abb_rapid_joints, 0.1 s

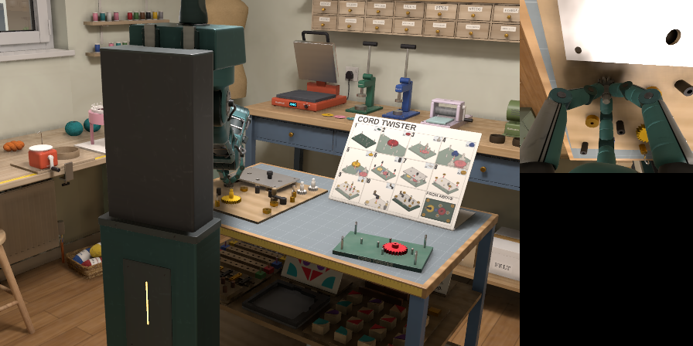R joints -17 49 61 20 -76 150, 640 214 37, 0 0 -100, -66 -76 0, 9, tips 0 -13 151, 11 6 152, -11 6 152. Torso joints 633. Base. Camera -1104 -643 651, 88 37 -29, 40 -92 2
MoveAbsJ [-17.5,49.2,61.0,20.2,-75.8,149.5], vmax, fine, tool0;
g_MoveTo 8.6;
Set_thumb [0.0,-12.7,151.4];
Set_index [11.0,6.3,151.6];
Set_middle [-10.7,6.2,151.9];
Set_torso [632.6];
Set_base [0.0,0.0,0.0];

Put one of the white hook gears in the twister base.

MoveAbsJ [-17.5,49.7,62.0,20.1,-77.2,150.1], vmax, fine, tool0;
g_MoveTo 0.0;
Set_thumb [0.0,-1.5,146.1];
Set_index [-4.0,-2.1,142.7];
Set_middle [4.4,-2.3,142.9];
Set_base [-0.1,0.0,0.0];
